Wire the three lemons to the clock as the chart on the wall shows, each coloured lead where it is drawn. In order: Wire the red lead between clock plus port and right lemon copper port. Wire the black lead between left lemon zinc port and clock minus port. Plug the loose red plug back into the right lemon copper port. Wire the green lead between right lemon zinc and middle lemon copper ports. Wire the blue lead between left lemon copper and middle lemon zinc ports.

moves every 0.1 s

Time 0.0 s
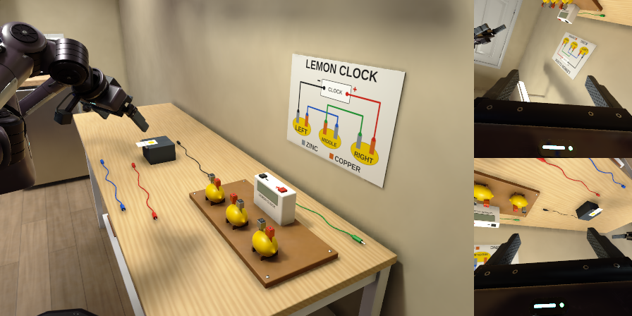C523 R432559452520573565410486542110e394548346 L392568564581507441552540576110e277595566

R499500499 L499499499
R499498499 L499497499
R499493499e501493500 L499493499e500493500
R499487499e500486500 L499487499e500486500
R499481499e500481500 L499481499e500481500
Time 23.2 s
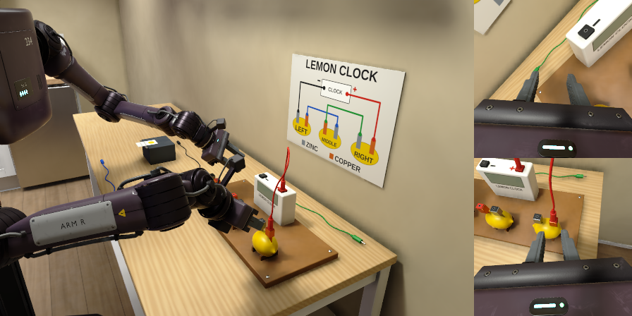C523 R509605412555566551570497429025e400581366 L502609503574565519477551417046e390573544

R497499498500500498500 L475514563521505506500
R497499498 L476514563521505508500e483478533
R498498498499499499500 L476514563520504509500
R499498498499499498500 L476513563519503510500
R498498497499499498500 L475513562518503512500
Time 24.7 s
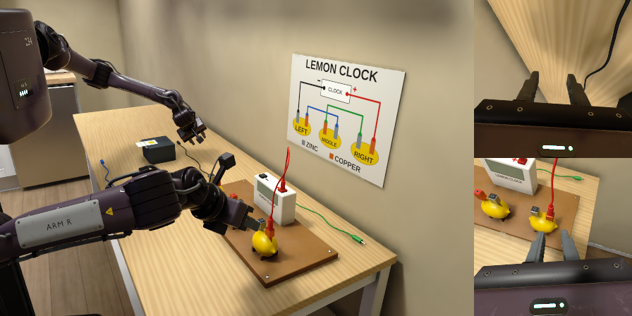C523 R507603408556567549574486435025e397580361 L457626607513568572414543475046e372550571

R497499496498498500500 L456499551501491525500
R497500497498498500500 L456497543500489523500
R497500498497499501500 L459497534498489521500
R497500498498499501500 L465499524497490517500
R498500499499499500500 L472502516497491513500
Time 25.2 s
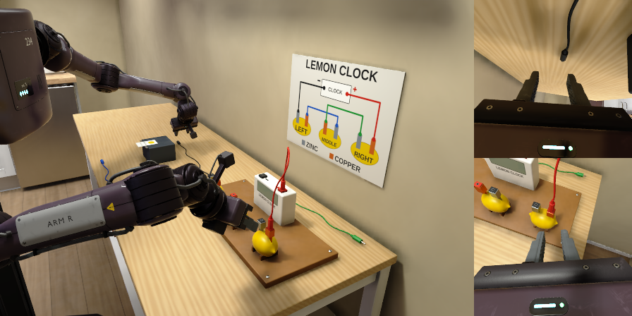C523 R506603407554569548576484437025e398579360 L436627628473568569410507457046e379553568

R498500499499499500500 L482505507497494509500
L490506502498497505500
R499500499 L496504500500499502500
hold
hold
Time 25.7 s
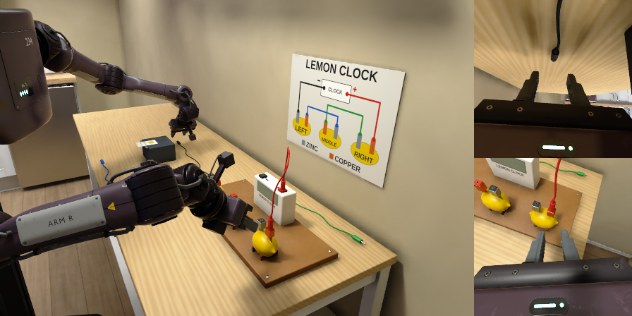C523 R506603407554570547577483438025e398579360 L432629630465567566412500453046e384554565

hold
hold
L499498498
R499500498 L499498497
hold
L499499498
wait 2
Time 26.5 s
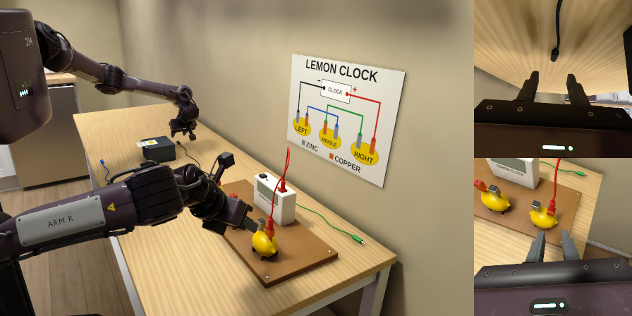C523 R506604407554570548577483438025e398579360 L432629629465567566412500453046e383554565

L499507499
L498515499
L498516499500501500500
L499513499
L499510499
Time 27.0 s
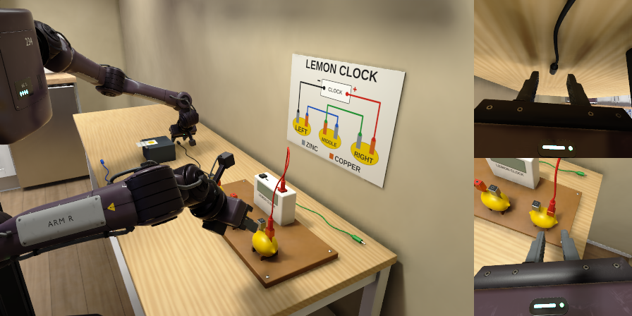C523 R506604407554570547577483438025e398579360 L432636629466567566411500454046e385555564

L499507499500500500460
L499505498500500500460
L499503498500500500460
hold
R499499499
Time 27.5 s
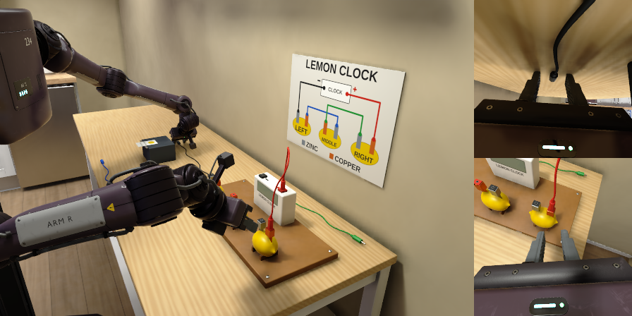C523 R506604407554570548577483438025e398579360 L432639629466567566411500454033e386556563

L498501499499500500467
hold
L497501499500500500500
hold
hold
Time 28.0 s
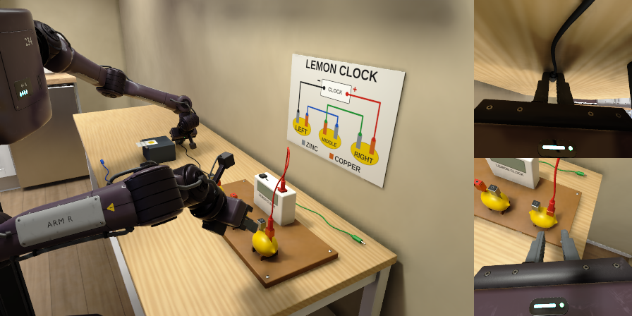C523 R506603406554570548577483438025e398579360 L433639629466567566411500454012e386556563

hold
R498499500500500500531 L499489499500501500500
R497500503 L502476497499503500500
R492502514500499501500 L515468489499509500500
R488504525501499502500e500506513 L530469478499516501500
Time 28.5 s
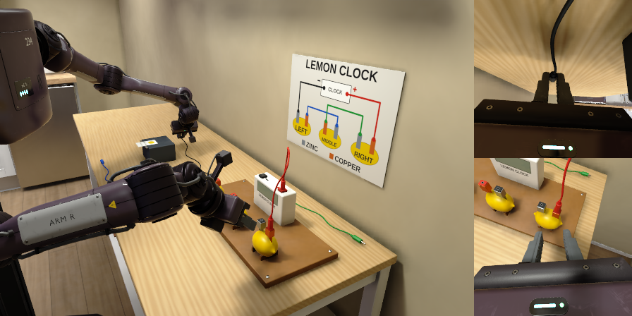C523 R503604411552570548577484439040e398579361 L437629626473568569407500464012e382554566

R486505534501499502500e500508517 L543471470499521501500
R484505541501498503500e500508518 L550473466499525500500
R485503543501498503500e502506519 L551472464499528500500
R487501542501499503500e504505520 L549468462500529501500
R489499539501499502500 L545464462501529500500
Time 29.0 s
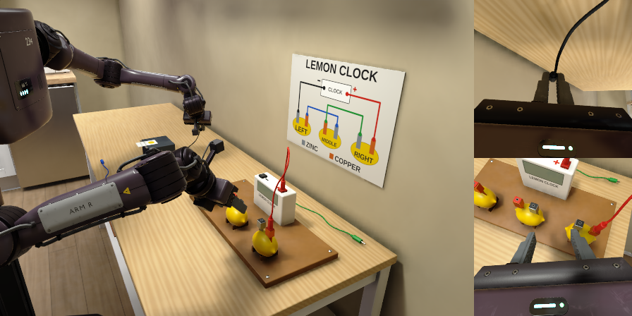C523 R497606434547572551580490440056e398583371 L465613606509568573401498514012e382549569

R492498536502499502500 L542460461502529499500
R496496532 L538456461503528499500
R498496529502500501500 L535454460503527498500
R499497526502499501500 L531453459503525498500
R500496524502499501500 L528452458503523497500
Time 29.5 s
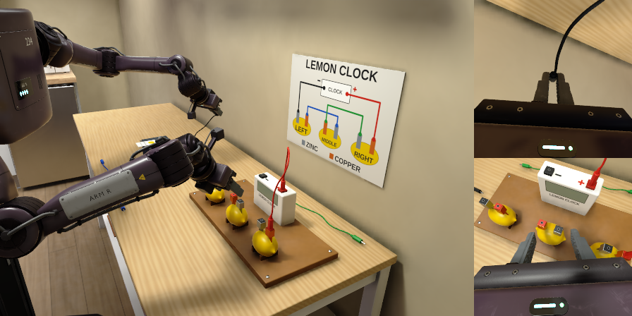C523 R496605451545572553581494441056e401584379 L484589584546564562421498561012e380540573

R501497522502499501500 L527452457503522497500
R502497521502499501500 L526452455503521496500
R503498519502499500500 L524452454502519496500
R503499519503499500500 L523453453502517496500
R503500518 L523455451502516496500
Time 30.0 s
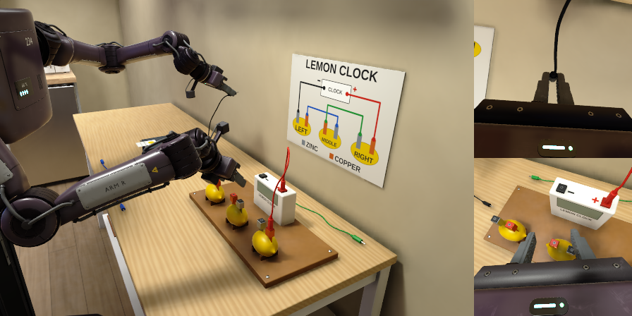C523 R498604463543570557582497442056e405583386 L498563560570557543448499585012e385536572

R503501519502499500500 L523456450502515496500
R503502518502498499500 L522457450502514496500
R503503518502498499500 L522459449501513496500
R502504518502498500500 L522460447501512496500
R502505518502498500500 L522461447501512496500
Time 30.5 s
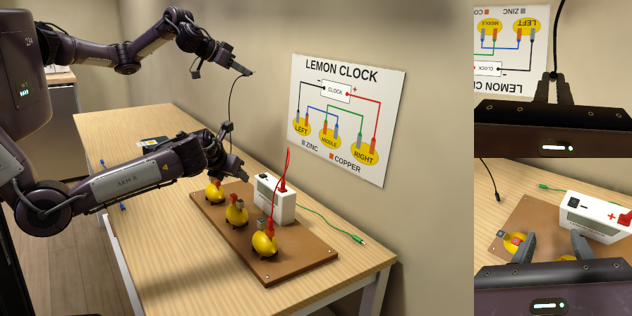C523 R500607474541568561584499445056e408581391 L511541532583550525471499596012e401535564

R502506519502498500500 L522462446501511496500
R502507520502498499500 L522463447500510496500
R501507518501498499500 L520466452500508497500
R501507517501498500500 L516470459500507497500
R501506514501498500500 L512474468500505498500
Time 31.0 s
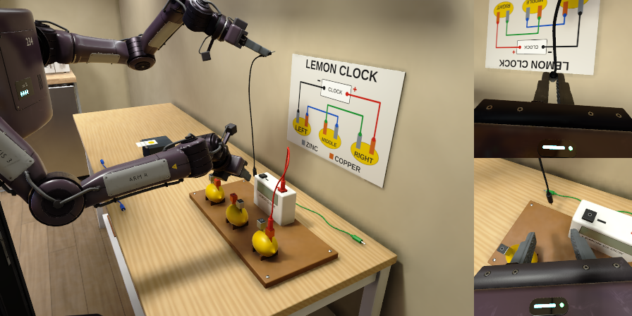C523 R502611485538566564586500449056e412579396 L523523506588545511487500599012e417529550

R501504511 L508478477500504499500
R501503508 L504482486500503499500
R500502505 L500486493
L499492497
R499498500
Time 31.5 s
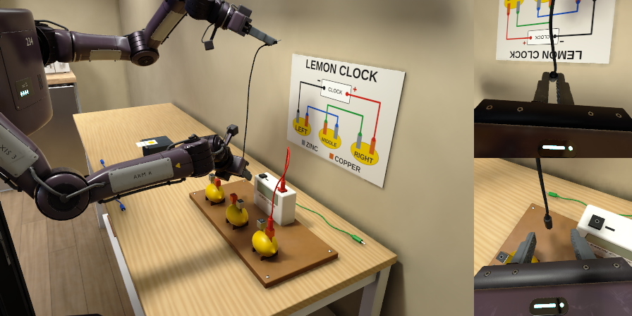C523 R503613488538566564586500449056e413578399 L525516501589545509490500600012e421524545

hold
R499499499
hold
hold
L497499499
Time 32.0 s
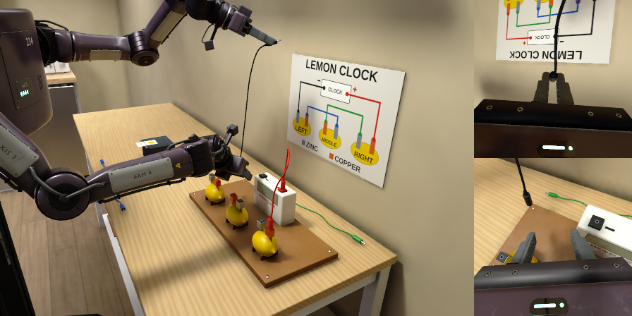C523 R503613488538566565586500449056e413578399 L525516501589545509490500600012e421524545

hold
hold
hold
hold
hold
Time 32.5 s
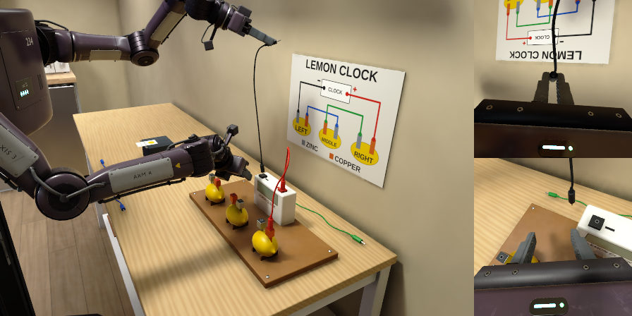C523 R503613488538566565586500449056e413578399 L525516501589545509490500600012e421525545

hold
hold
hold
hold
hold
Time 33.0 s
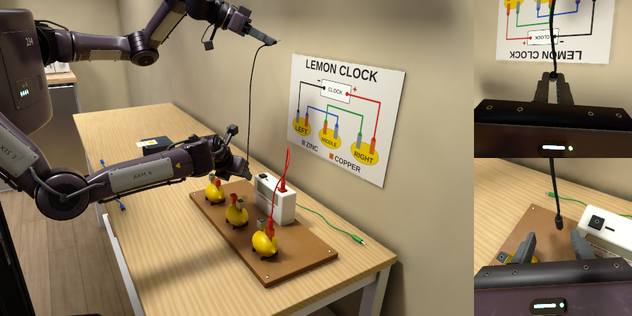C523 R503613488538566565586500449056e413578399 L525516501589545509490500600012e421524545

hold
hold
hold
hold
hold
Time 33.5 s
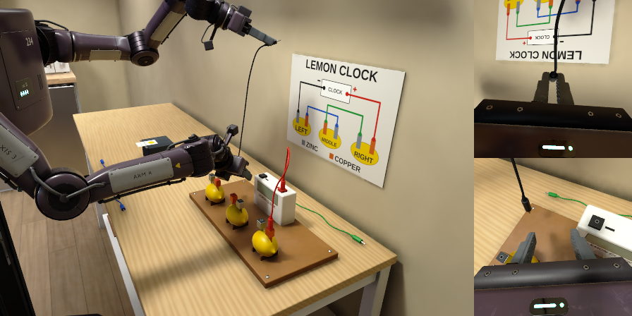C523 R503613488538566565586500449056e413578399 L525516501589545509490500600012e421524545

hold
hold
hold
hold
hold
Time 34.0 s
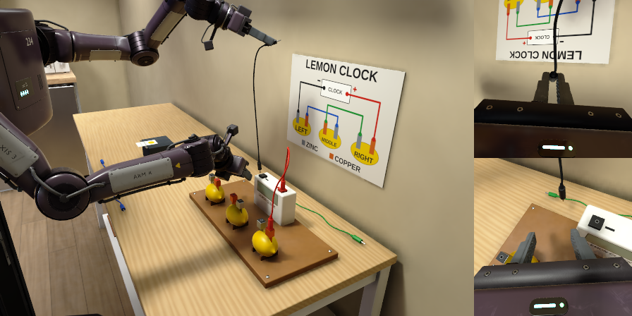C523 R503613488538566565586500449056e413578399 L525516501589545509490500600012e421524545

hold
hold
hold
hold
hold
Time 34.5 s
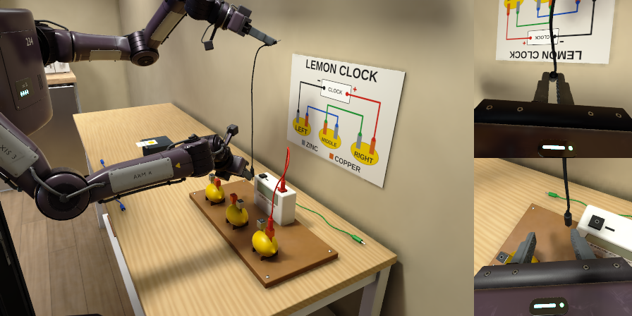C523 R503613488538566565586500449056e413578399 L525516501589545509490500600012e421524545

hold
hold
hold
hold
hold
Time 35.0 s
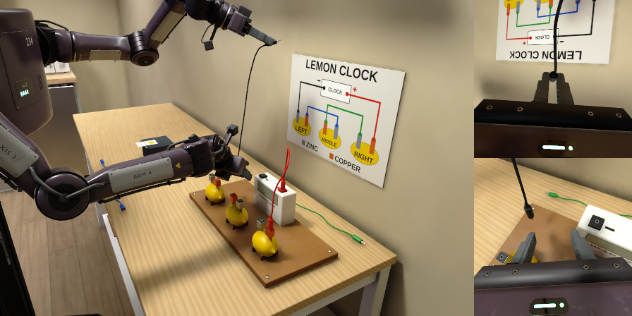C523 R503613488538566565586500449056e413578399 L525516501589545509490500600012e421524545

hold
hold
hold
hold
hold
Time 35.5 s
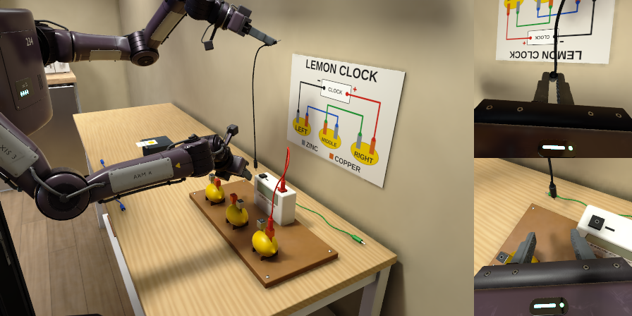C523 R503613488538566565586500449056e413578399 L525516501589545509490500600012e421524545

hold
hold
hold
hold
hold
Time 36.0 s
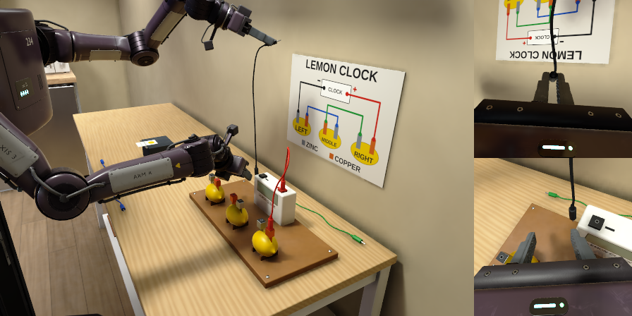C523 R503613488538566565586500449056e413578399 L525516501589545509490500600012e421524545

hold
hold
hold
hold
hold
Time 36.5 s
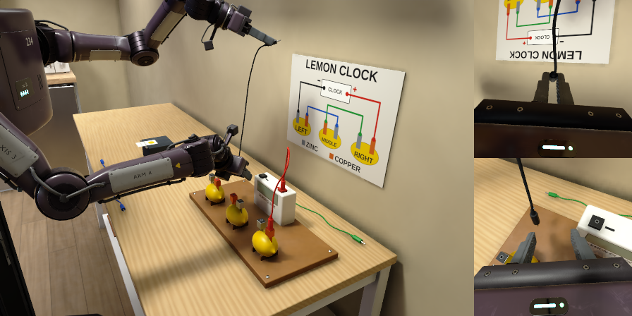C523 R503613488538566565586500449056e413578399 L525516501589545509490500600012e421524545

hold
hold
hold
hold
hold
